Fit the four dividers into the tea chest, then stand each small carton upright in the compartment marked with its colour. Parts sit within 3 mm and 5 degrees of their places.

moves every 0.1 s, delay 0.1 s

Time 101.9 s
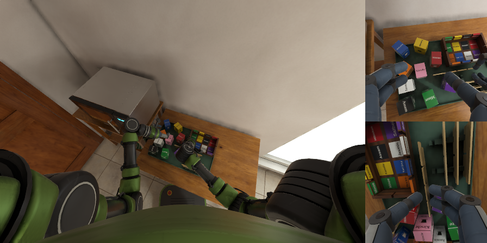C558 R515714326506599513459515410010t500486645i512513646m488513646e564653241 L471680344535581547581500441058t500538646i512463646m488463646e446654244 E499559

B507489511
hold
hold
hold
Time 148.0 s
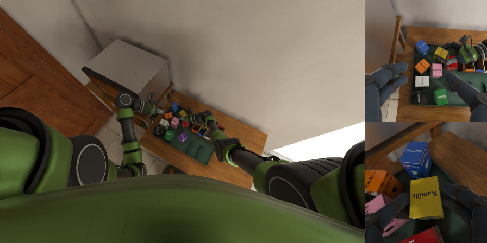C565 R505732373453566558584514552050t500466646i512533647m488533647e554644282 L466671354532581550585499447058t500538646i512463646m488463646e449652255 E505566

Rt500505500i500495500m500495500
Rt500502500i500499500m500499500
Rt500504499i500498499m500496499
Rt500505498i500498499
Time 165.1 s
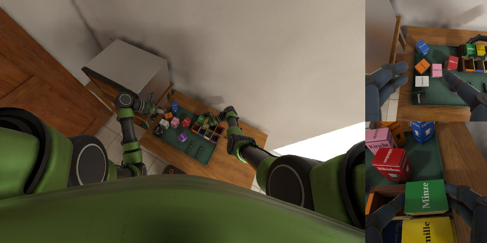C565 R541731360439570537551499586056t500463645i512536646m488536646e568642286 L466671354532581550585499447058t500538646i512463646m488463646e448652255 E505566

R500497499t500499500i500501500m500501500 L537540503500504500500t500498500i500503500m500503500
R500495499t500497500i500503500m500503500 L543546503500505500500t500495500i500504500m500504500
R501483499t500496500i500504500m500504500 L545549503500505500500t500500501i500501500m500501500
R504472497500501501500t500496500i500504500m500504500 L546550503500505500500t500501500
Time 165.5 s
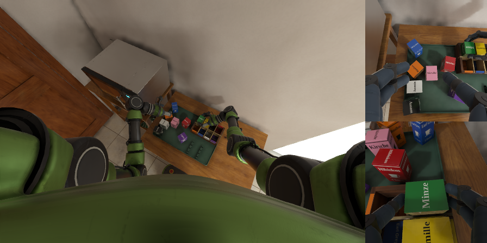C565 R541730360439570537551499586060t500461645i512538646m488538646e568642285 L477683355534581548582499443051t500534645i512466646m488466646e448652253 E505566

R520471490500506501500 L546550503501505500500t500502500i500499500m500499500
R538478483501511500500i500502500 L546549503501505500500
R554490477501516500500 L546549503501505500500
R562497475500518500500 L546550503500505500500
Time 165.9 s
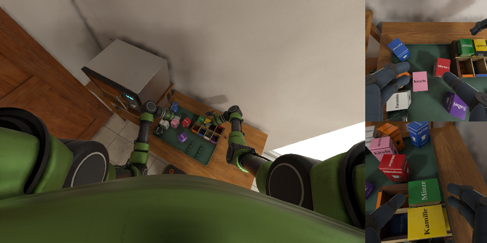C565 R548723357441570541557499582066t500458645i512541646m488541646e567646276 L491699356536581546579500439052t500535645i512466646m488466646e449652255 E505566

R565502474500519500500 L546550503500505500500
R566504474500518500500 L545549503500504500500
R565504474500518500500 L537545502500503500500
R565505474500519500500 L527538501500503500500
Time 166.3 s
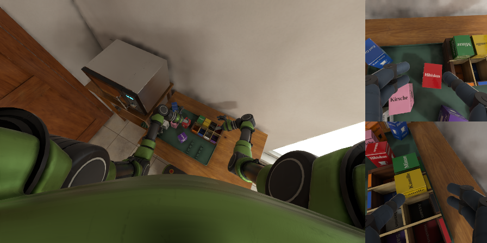C565 R568723350450569552572499569066t500458645i512541646m488541646e569649265 L506715358538581545576500435053t500536645i512466646m488466646e450652262 E505566

R565504474500519500500 L515525500
R565504474500519499500
R565504474500519499500
R564504474500519499500
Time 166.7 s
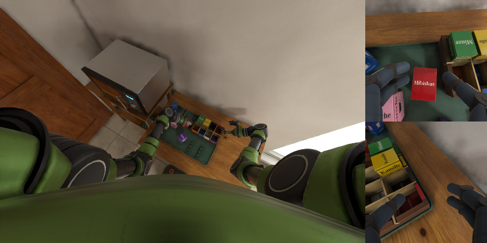C565 R589725342462569561585500553066t500458645i512541646m488541646e572650260 L511723358539581544575500433053t500536645i512466646m488466646e452651267 E505566

R561504476500518500500
R555503478500516500500
R538502484500511500500
R521501491
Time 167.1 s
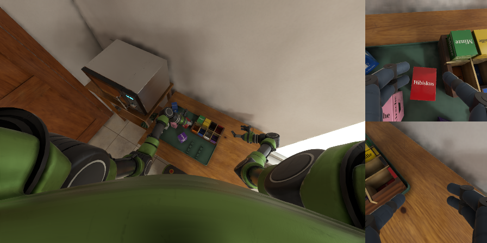C565 R608726335474569568593500536066t500458645i512541646m488541646e576649259 L511723358539581544575500433053t500536645i512466646m488466646e452651267 E505566

hold
hold
R499499499
hold
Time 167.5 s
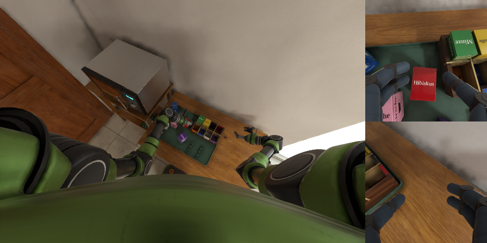C565 R612726334476569568594500533066t500458645i512541646m488541646e578649258 L511723358539581544575500433053t500536645i512466646m488466646e452651267 E505566

hold
hold
R498499500
hold
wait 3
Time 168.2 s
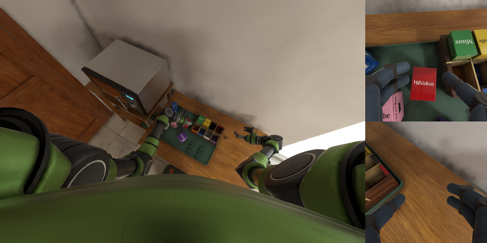C565 R612726334476569568594499533066t500458645i512541646m488541646e578649258 L511723358539581544575500433053t500536645i512466646m488466646e452651267 E505566

L499508500
L498518500
L498526500
R499499499 L498527500
L499520499
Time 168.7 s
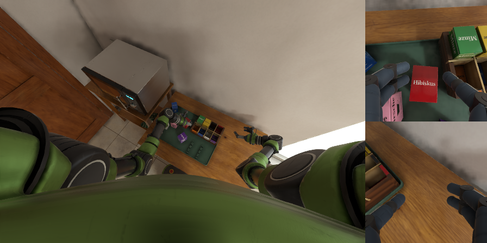C565 R612726334476569568594499533066t500458645i512541646m488541646e578649258 L511728358539581543575500433053t500536645i512466646m488466646e452651269 E505566

hold
hold
hold
hold
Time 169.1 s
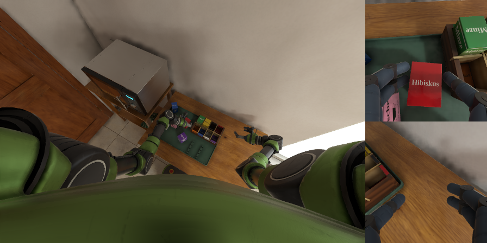C565 R611726334476569568594499533066t500458645i512541646m488541646e577649258 L511733358539581544575500433053t500536645i512466646m488466646e453651271 E505566

Lt500496500i500504500m500504500
Lt500495500i500505500m500505500
Lt500495500
Lt500495500i500505500m500505500
Lt500498500i500501500m500501500
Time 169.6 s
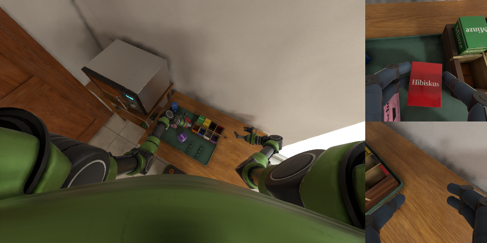C565 R611726334476569568594499533066t500458645i512541646m488541646e577649258 L511733358539581544575500433045t500531646i512470647m488470647e453651271 E505566

Lt500495499i500503499m500503499
L499497499i500503499m500504499
L499483500t500494498i500505499m500505499
L499466500
L501448499501499499500t500495499
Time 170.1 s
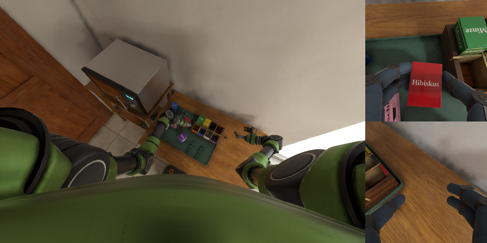C565 R612726334476569568594499533066t500458645i512541646m488541646e577649258 L511732358539581543575500433042t500530645i512470646m488471646e453651270 E505566

L505440497
L520443493500498500500
L536453489500497500500
L553469485500496500500
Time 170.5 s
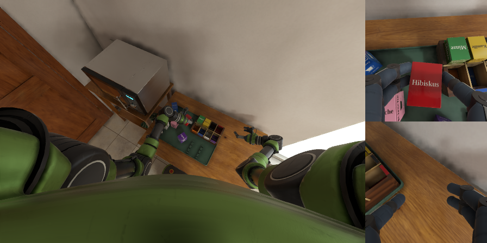C565 R612726334476569568594499533066t500458645i512541646m488541646e578649258 L513715358539581544575500434042t500530645i512471646m488471646e451652265 E505566

L563484482500495500500
L569493481500495500500
L570497480500494499500
L571498480500494499500
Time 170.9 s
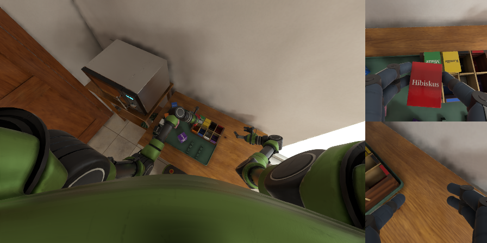C565 R611726334476569568594499533066t500458645i512541646m488541646e577649258 L530708353536581546579501438042t500530645i512471646m488471646e454651264 E505566

L570499479500494499500
L571499480501495499500
L570500480501495500500
L566506481500495500500
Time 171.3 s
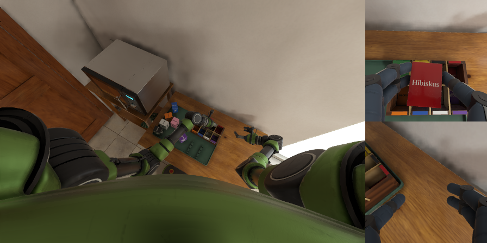C565 R611726334476569568594499533066t500458645i512541646m488541646e577649258 L553708348532581548583501444042t500530645i512471646m488471646e461650268 E505566

L559513483500495500500
L541522487
L523527492
L509522496
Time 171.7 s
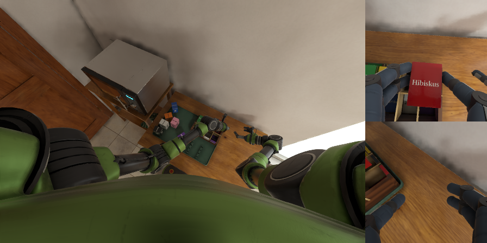C565 R611726334476569568594499533066t500458645i512541646m488541646e577649258 L572711343529581550586501448042t500530645i512471646m488471646e473647273 E505566

L501513498
L499504499500500499500
L499501499
hold
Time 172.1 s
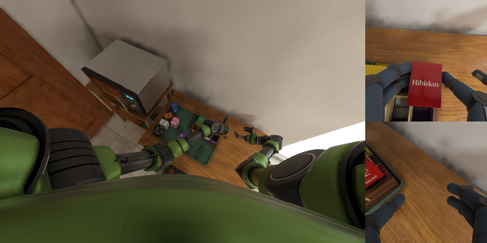C565 R611726334476569568594499533066t500458645i512541646m488541646e577649258 L575717342529581551586501449042t500530645i512471646m488471646e476646275 E505566

hold
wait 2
L499500499
L499502499
L499504499
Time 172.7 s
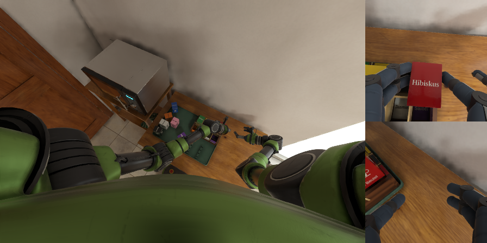C565 R611726334476569568594499533066t500458645i512541646m488541646e577649258 L575717342530581551586501449042t500530645i512471646m488471646e476646275 E505566

L499506499
L499507499
L499507500
L499507500
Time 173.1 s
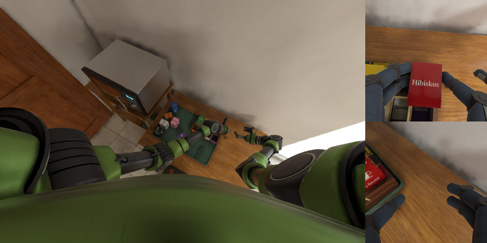C565 R611726334476569568594499533066t500458645i512541646m488541646e577649258 L575719342530581551586501449042t500530645i512471646m488471646e476645275 E505566

L498507499
L498507499
L498507499
L499507499
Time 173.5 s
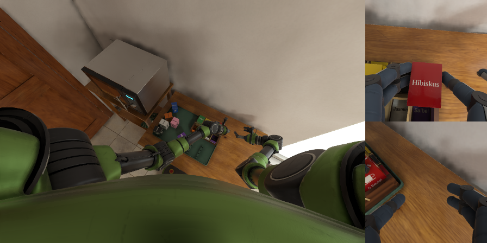C565 R611726334476569568594499533066t500458645i512541646m488541646e577649258 L575722342530581551586501449042t500530645i512471646m488471646e477645276 E505566

L499507499
L499507499
L499507499
L499507499
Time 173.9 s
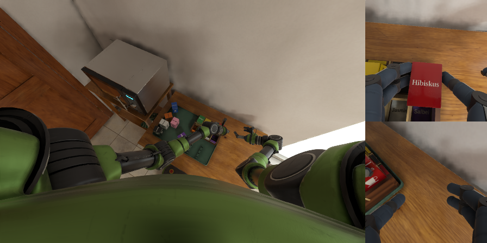C565 R611726334476569568594499533066t500458645i512541646m488541646e577649258 L575724342530581551586501449042t500530645i512471646m488471646e478644276 E505566

L499507499
L499507499
L499507499
L499507499
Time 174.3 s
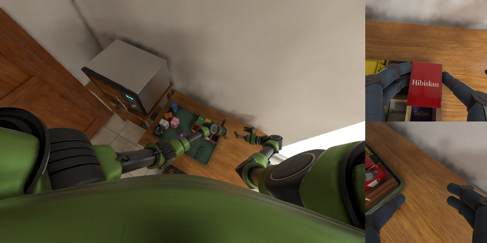C565 R611726334476569568594499533066t500458645i512541646m488541646e577649258 L575727342530581551586501449042t500530645i512471646m488471646e479644277 E505566

L499507499
L499506500
L499507499
L499505499
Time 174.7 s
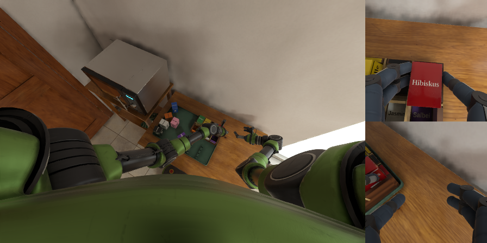C565 R611726334476569568594499533066t500458645i512541646m488541646e577649258 L575729342530581551586501449042t500530645i512471646m488471646e481643278 E505566

L499504499
hold
hold
L499499499
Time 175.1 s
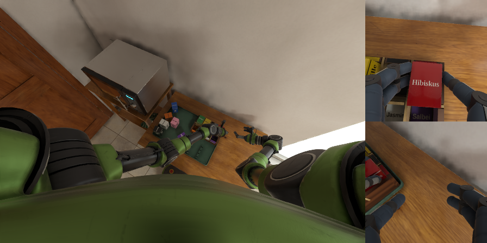C565 R611726334476569568594499533066t500458645i512541646m488541646e577649258 L575731342530581551586501449042t500530645i512471646m488471646e482642279 E505566

hold
Lt500496500i500503500m500503500
Lt500499500i500501500m500501500
L499498499t500501500i500499500m500499500
Lt500502500i500498500m500498500
L499495499t500503500i500497500m500497500
L497483499t500504500i500496500m500496500
L491470497501501499500t500505500i500496500m500496500
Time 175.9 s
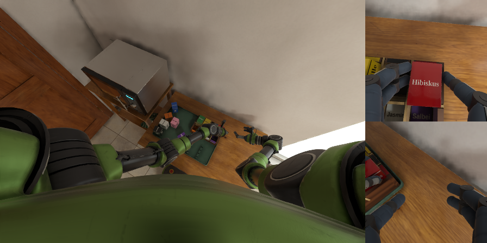C565 R611726334476569568594499533066t500458645i512541646m488541646e577649258 L575730342530581551586501449047t500532645i512468647m488468647e482642279 E505566

L472468493502504498500i500496500m500496500
L453474489503507497500
L436485485504510496500
L429493483505512496500
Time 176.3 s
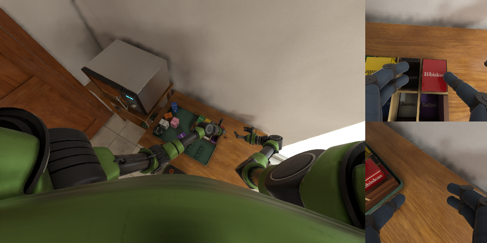C565 R611726334476569568594500533066t500458645i512541646m488541646e577649258 L566722340533580551583500445055t500536645i512465647m488464647e471647272 E505566

L426497482505512495500
L426499482505512495500
L426500483505512495500
L426500483505512495500
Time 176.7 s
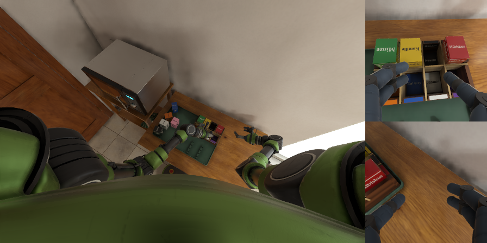C565 R612726334476569568594499533066t500458645i512541646m488541646e578649258 L544720335544575549575499434055t500537645i512464647m488464647e453652260 E505566

L426500483505512496500
L426500483505512496500
L426500482505512496500
L428501483505512495500
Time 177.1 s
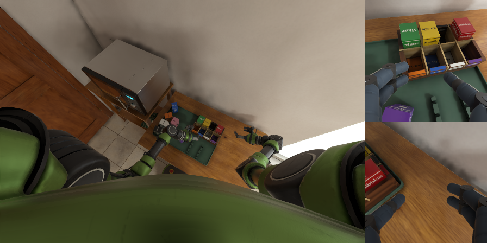C565 R612726334476569568594499533066t500458645i512541646m488541646e578649258 L521720330554570546566499425055t500537645i512464647m488464647e443652246 E505566

L439505485504510496500
L453509488503508497500
L471509492
hold
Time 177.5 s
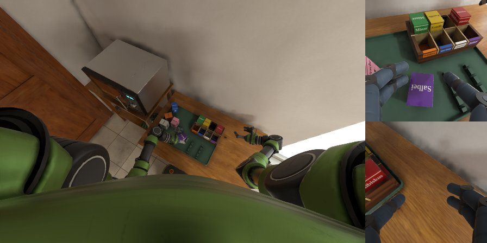C565 R612726334476569568594499533066t500458645i512541646m488541646e578649259 L503722326562565543557500418055t500537645i512464647m488464647e445651238 E505566

L494503498
hold
hold
hold
hold
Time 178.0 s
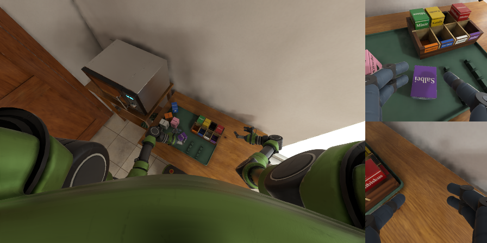C565 R612726334476569568594499533066t500458645i512541646m488541646e578649259 L501723325563566542556500417055t500537645i512464647m488464647e446651238 E505566

hold
L499500500
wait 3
L499506499
L499512499
L499519499
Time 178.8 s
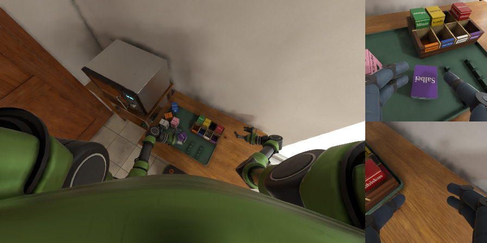C565 R612726334476569568594499533066t500458645i512541646m488541646e578649259 L501724325562566542556500417055t500537645i512464647m488464647e446651238 E505566

L499521500
L499522499
L499521499
L499515499
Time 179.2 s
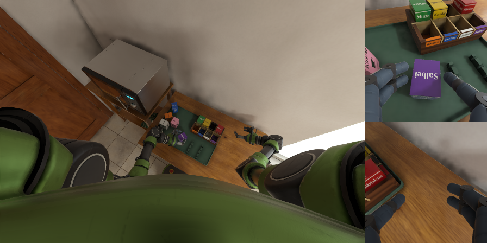C565 R612726334476569568594499533066t500458645i512541646m488541646e578649258 L500731325563565542556500417055t500537645i512464647m488464647e447651241 E505566

hold
hold
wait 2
Lt500495500i500505500m500505500
hold
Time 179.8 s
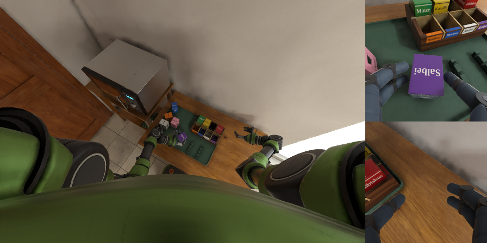C565 R612726334476569568594499533066t500458645i512541646m488541646e578649258 L500734325562566542556500417055t500537645i512464647m488464647e447651243 E505566

Lt500495500i500505500m500505500
Lt500495500i500505500m500505500
Lt500495500i500505500m500505500
Lt500498500i500502500m500502500
Lt500495499i500503499m500503499
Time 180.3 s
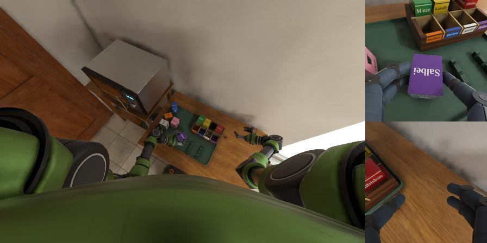C565 R612726334476569568594499533066t500458645i512541646m488541646e578649258 L500734325562566542556500417043t500530646i512470647m488470647e447651243 E505566

Li500503499m500503499
L500492499t500494499i500505499m500505499
L500477499t500494499
L505462499500499500500
L513452498500498500500
L528455498500495500500
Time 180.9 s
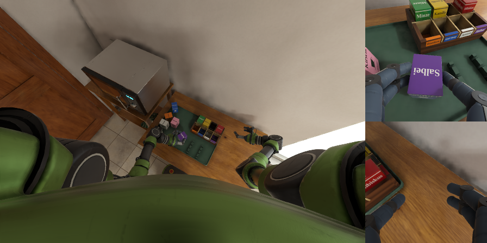C565 R612726334476569568594499533066t500458645i512541646m488541646e578649258 L501728325562566543556500417042t500530645i512471646m488471646e446651240 E505566

L545466498501491499500
L558480498501489499500
L565490497500487499500
L568496497500487499500
